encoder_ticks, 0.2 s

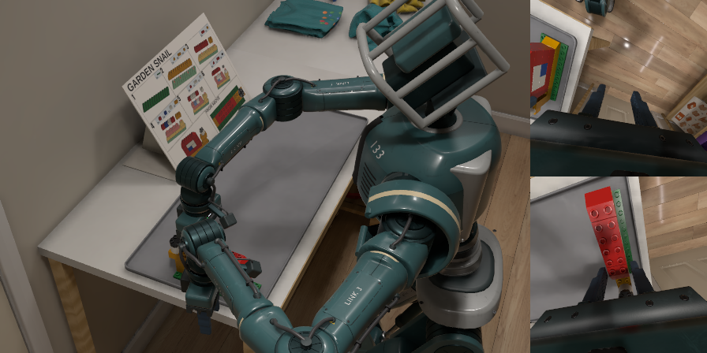R joints 86 -9 -92 63 -93 88 84, 464 115 103, 0 0 -100, 20 98 -1, 41. L joints 95 73 -96 120 90 -89 -131, 381 315 140, 0 1 -100, -4 100 1, 46. Torso joints 354. Base. Camera 73 1073 1188, 19 -73 -65, -97 -25 -1
3025,1948,1005,2763,990,3044,2999,41,3128,2875,958,3409,3077,1041,561,46,354,0,0,2048

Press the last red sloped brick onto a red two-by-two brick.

3033,1949,1010,2766,995,3051,3001,46,3127,2875,957,3410,3076,1042,561,46,355,0,0,2048
